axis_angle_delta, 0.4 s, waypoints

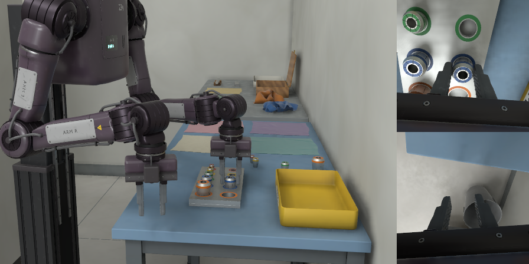R 342 -302 74, 0 1 -100, 93 37 0, 35. L 454 34 42, 0 0 -100, 99 17 0, 32. Base. Camera 697 -1256 493, -25 94 -23, 97 25 0

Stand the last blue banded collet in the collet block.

right position: 0.0 0.0 0.0
left position: 0.0 0.0 0.0; gripper: 4.6
base: 0.0 0.0 0.0
